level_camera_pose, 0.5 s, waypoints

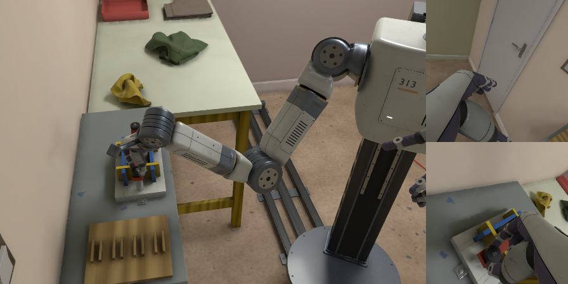R -199 712 735, -1 100 0, -64 0 77, 13, tips 13 27 124, 16 64 125, 6 45 63, -10 43 56, -22 42 51. L 331 453 475, -83 56 -4, -3 3 100, 96, tips 15 12 123, 21 -106 124, 4 -106 125, -13 -107 122, -28 -104 102. Base. Camera 811, 1 64 77, 100 -1 0
R450678434499600500436500577013t500500500i500500500m500500500r500500500l500500500 L583613369417556496497503600096t500500500i500500500m500500500r500500500l500500500 B500500500

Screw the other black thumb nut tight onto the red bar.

R451678434500600501489499599000t509519494i502482493l501499501
